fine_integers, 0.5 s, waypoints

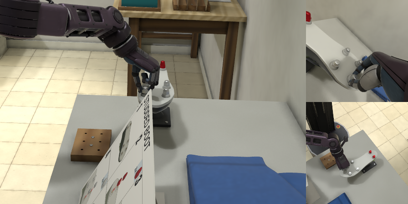R 585 -142 968, 0 0 -100, 100 0 0, 4, tips 14 27 105, 14 50 106, 5 38 58, -8 34 53, -18 33 48. Base. Camera 583 -1344 1499, 2 90 -43, 100 0 4
58522,-14204,96791,22216,22194,-7,412,1353,2718,10488,1418,4987,10570,507,3793,5849,-805,3354,5322,-1789,3325,4815,0,0,0

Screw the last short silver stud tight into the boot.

58480,-14173,96785,22219,22195,-7,967,445,2460,10493,2073,5288,10574,507,3786,5765,-807,3354,5325,-1771,3326,4827,1,7,-3
